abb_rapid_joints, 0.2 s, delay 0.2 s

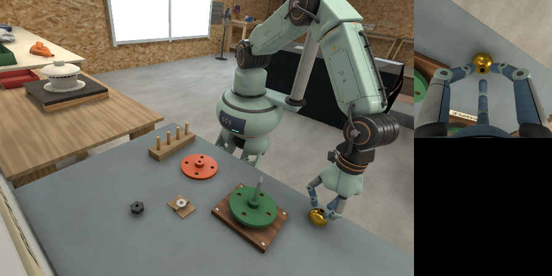R joints -55 49 83 -8 45 -29, 311 485 856, -1 0 -100, 0 100 0, 31, tips 0 -24 147, 20 12 147, -21 12 146. Torso joints 284. Base. Camera 846 460 1312, -67 -51 -55, -65 76 9
MoveAbsJ [-55.3,48.7,82.5,-8.0,45.4,-29.2], vmax, fine, tool0;
g_MoveTo 31.4;
Set_thumb [0.0,-23.7,146.6];
Set_index [20.3,11.7,146.5];
Set_middle [-20.9,12.0,146.1];
Set_torso [284.3];
Set_base [0.0,0.0,0.0];

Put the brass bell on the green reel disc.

MoveAbsJ [-55.1,50.0,82.3,-8.2,44.1,-29.1], vmax, fine, tool0;
g_MoveTo 17.7;
Set_thumb [0.0,-15.2,146.7];
Set_index [14.0,7.6,146.6];
Set_middle [-14.1,8.5,146.4];
Set_base [-0.2,-0.1,0.0];
